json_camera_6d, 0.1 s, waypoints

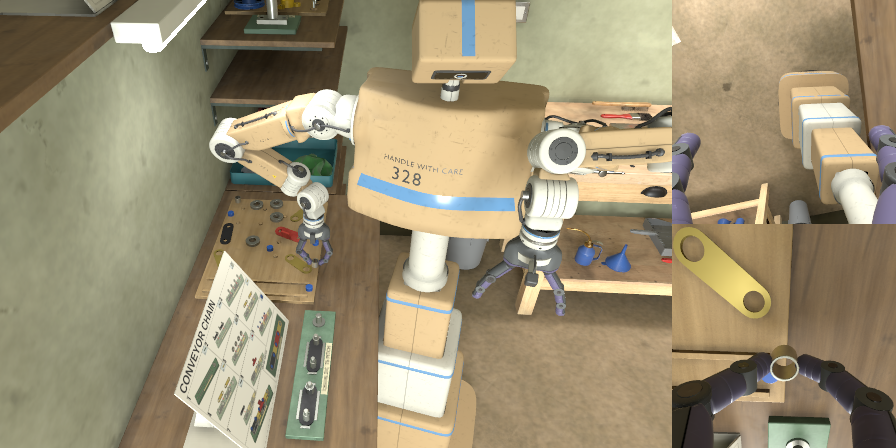R -63 111 1579, 0 78 62, 100 5 -6, 16, tips 0 -16 145, 0 16 146. L 338 141 967, 1 78 63, -96 -18 23, 126, tips 0 75 146, 0 -74 147. Base. Camera 1160, 0 -78 -63
{"right": {"position": [-0.063, 0.111, 1.579], "rotation": [0.075, -0.622, 0.779, 0.997, 0.046, -0.059], "gripper": 0.016, "thumb": [0.000, -0.016, 0.145], "index": [0.000, 0.016, 0.146]}, "left": {"position": [0.338, 0.141, 0.967], "rotation": [-0.294, 0.600, -0.744, -0.956, -0.179, 0.233], "gripper": 0.126, "thumb": [0.000, 0.075, 0.146], "index": [0.000, -0.074, 0.147]}, "base": [0.000, 0.000, 0.000]}

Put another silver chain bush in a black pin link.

{"right": {"position": [-0.061, 0.141, 1.540], "rotation": [0.080, -0.626, 0.775, 0.997, 0.046, -0.066], "gripper": 0.001, "thumb": [0.000, -0.006, 0.142], "index": [0.000, 0.003, 0.140]}, "left": {"position": [0.337, 0.141, 0.967], "rotation": [-0.294, 0.600, -0.744, -0.956, -0.181, 0.233], "gripper": 0.126, "thumb": [0.000, 0.075, 0.146], "index": [0.000, -0.074, 0.147]}, "base": [0.000, 0.000, 0.001]}
